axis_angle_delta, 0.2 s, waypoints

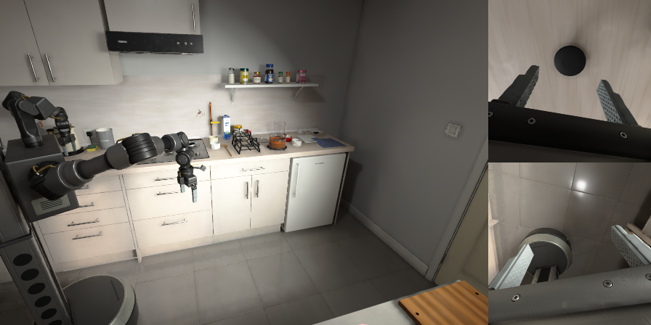R 564 -387 997, 0 0 -100, 0 -100 0, 110. L 203 705 994, 0 0 -100, 64 76 0, 82. Base. Camera 103 -1330 1618, 61 69 -40, 75 -66 1

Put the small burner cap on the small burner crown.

right position: 0.0 0.0 0.0
left position: 0.0 0.0 -2.1; rotation: 0.52 -0.82 -0.26 0.1
base: 0.0 0.0 0.0
